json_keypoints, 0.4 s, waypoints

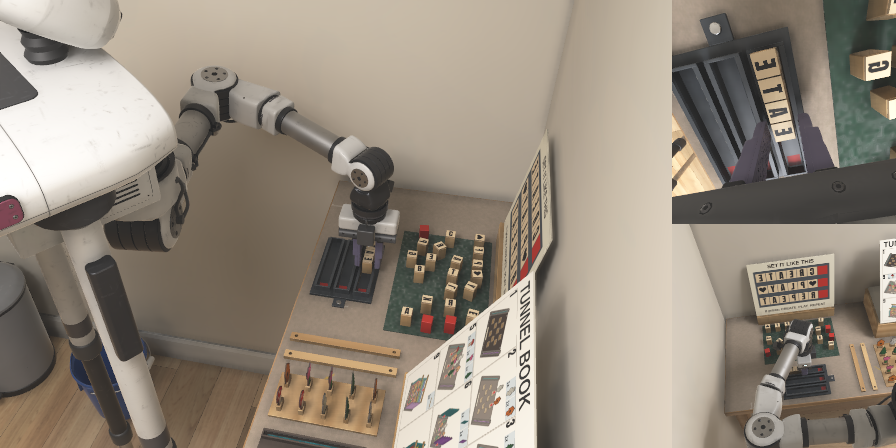R 628 -111 37, 0 0 -100, 63 -78 0, 29. Base. Camera -41 -838 966, 48 59 -65, 78 -63 0
{"arm": {"points": [628.0, -110.1, 156.6, 612.6, -91.4, 36.5, 643.6, -129.6, 36.7]}, "base": [0.0, 0.0, 0.000]}

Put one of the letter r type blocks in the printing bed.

{"arm": {"points": [628.7, -110.2, 171.3, 611.8, -89.5, 51.2, 645.8, -131.4, 51.3]}, "base": [-0.2, -0.1, 0.000]}
